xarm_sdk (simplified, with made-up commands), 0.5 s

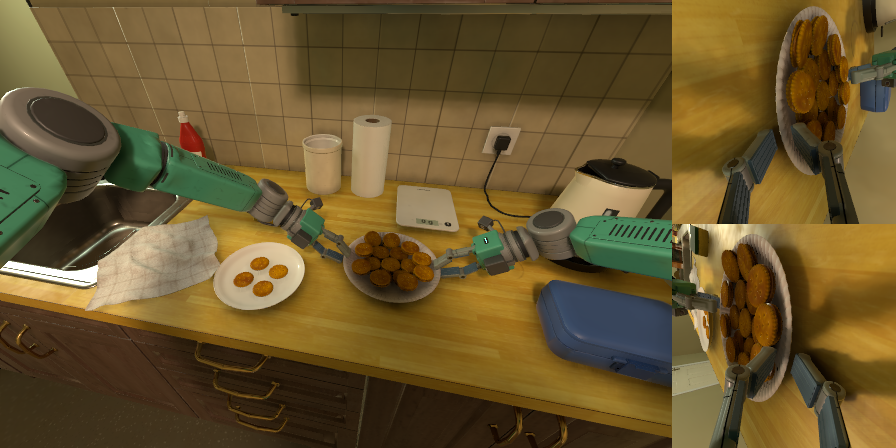R 600 -139 22, 2 79 -61, -3 -61 -79, 19. L 601 91 22, -1 -80 -61, -2 -61 80, 19. Base. Camera 130 16 489, 77 15 -62, 19 -98 0
right.set_servo_cartesian([599.6, -138.8, 22.2, -127.4, 0.7, -1.7])
right.set_gripper_position(139)
left.set_servo_cartesian([601.3, 91.0, 21.6, 127.3, -0.4, -1.4])
left.set_gripper_position(136)
base.move(0.0, 0.0, 0.0)

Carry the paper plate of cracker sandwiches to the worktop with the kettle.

right.set_servo_cartesian([597.6, -162.4, 57.2, -127.5, 0.7, -1.7])
right.set_gripper_position(324)
left.set_servo_cartesian([599.0, 115.5, 56.8, 127.3, -0.3, -1.3])
left.set_gripper_position(330)
base.move(0.0, -0.1, 0.0)
